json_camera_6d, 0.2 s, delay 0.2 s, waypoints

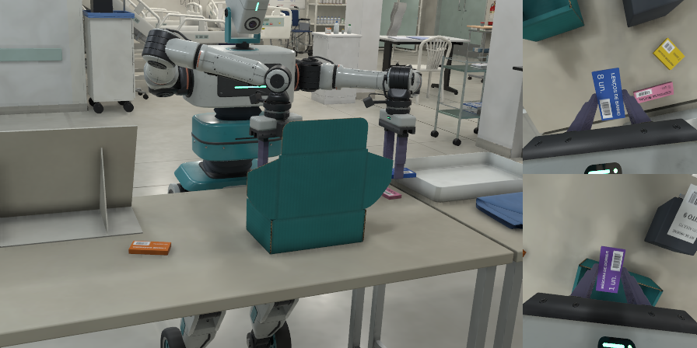R 32 13 1611, -4 95 31, 85 -13 51, 53. L 367 -8 1748, -2 96 27, -25 -27 93, 57. Base. Camera 607, 3 -96 -29
{"right": {"position": [0.032, 0.013, 1.611], "rotation": [-0.522, -0.284, 0.804, 0.852, -0.130, 0.507], "gripper": 0.053}, "left": {"position": [0.367, -0.008, 1.748], "rotation": [-0.967, 0.052, -0.248, -0.253, -0.267, 0.930], "gripper": 0.057}, "base": [0.000, 0.000, 0.000]}

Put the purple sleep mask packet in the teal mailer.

{"right": {"position": [0.064, 0.058, 1.530], "rotation": [-0.407, -0.281, 0.869, 0.913, -0.094, 0.397], "gripper": 0.045}, "left": {"position": [0.367, -0.008, 1.748], "rotation": [-0.967, 0.051, -0.249, -0.253, -0.269, 0.929], "gripper": 0.048}, "base": [0.000, 0.000, 0.000]}
